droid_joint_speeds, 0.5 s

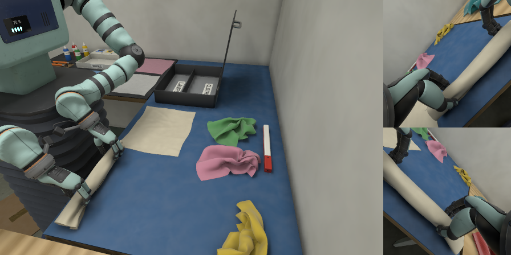R joints -12 47 -35 127 18 -72 73, 276 -242 32, -1 0 -100, 100 2 -1, 24, tips 14 23 104, 18 59 105, 4 59 105. L joints 48 6 -94 98 48 -118 148, 271 -72 31, -1 0 -100, -100 -2 1, 22, tips 13 -22 105, 18 -56 106, 4 -57 105. Torso joints 355. Base. Camera 662 -528 527, -21 79 -58, 97 25 0

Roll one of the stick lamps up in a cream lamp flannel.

[0.11, -0.05, 0.00, -0.15, -0.02, 0.09, -0.04, 0.89, 0.000, 0.000, 0.000, 0.000, 0.000, 0.000, 0.000, 0.000, 0.000, 0.06, 0.00, -0.01, -0.14, -0.09, 0.18, -0.09, 0.92, 0.000, 0.000, 0.000, 0.000, 0.000, 0.000, 0.000, 0.000, 0.000, 0.000, 0.000, 0.000, 0.000]
